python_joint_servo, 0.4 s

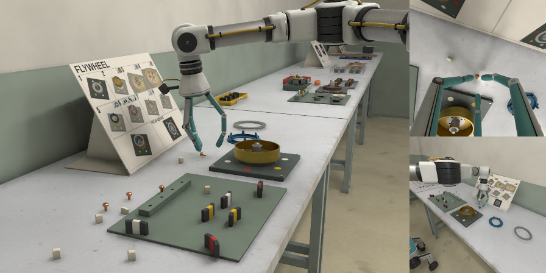R joints 103 47 -104 75 94 -90 126, 673 -425 26, -11 -10 -99, -15 -98 11, 39, tips 0 -18 199, 15 8 200, -37 22 200. Torso joints 254. Base. Camera 207 598 356, 39 -88 -26, -91 -41 0
arm.servo_j([1.805, 0.828, -1.809, 1.314, 1.638, -1.576, 2.204])
arm.gripper.move(0.039)
arm.move_thumb(0.000, -0.018, 0.199)
arm.move_index(0.015, 0.008, 0.200)
arm.move_middle(-0.037, 0.022, 0.200)
torso.move(0.254)
base.move(0.000, 0.000, 0.000)

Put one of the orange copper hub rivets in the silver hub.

arm.servo_j([1.788, 0.819, -1.799, 1.284, 1.650, -1.577, 2.323])
arm.gripper.move(0.038)
arm.move_thumb(0.000, -0.018, 0.200)
arm.move_middle(-0.036, 0.021, 0.200)
